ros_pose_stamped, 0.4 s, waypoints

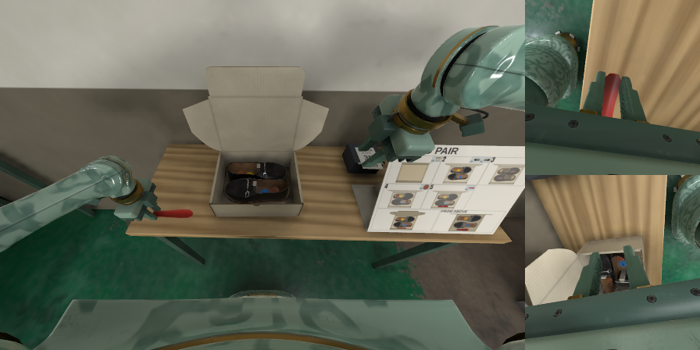R 410 -238 1085, 25 5 -97, -97 -1 -25, 30. L 373 348 853, 2 0 -100, 100 -1 2, 20. Base. Head 0 53. Camera 135 0 1377, 60 0 -80, 0 -100 0
right_pose: {position: {x: 0.4095, y: -0.2380, z: 1.0851}, orientation: {x: -0.707, y: 0.696, z: -0.071, w: 0.104}}
right_gripper: {position: 0.0304}
left_pose: {position: {x: 0.3733, y: 0.3480, z: 0.8530}, orientation: {x: 0.711, y: 0.703, z: 0.009, w: 0.008}}
left_gripper: {position: 0.0202}
base: {forward: 0.0000, left: 0.0000, turn_left: 0.000}
head: {pan: 0.000, tilt: 0.931}

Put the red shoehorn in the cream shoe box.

left_pose: {position: {x: 0.3838, y: 0.2756, z: 0.9341}, orientation: {x: 0.718, y: 0.696, z: -0.009, w: 0.005}}
left_gripper: {position: 0.0000}
base: {forward: -0.0001, left: 0.0000, turn_left: 0.000}
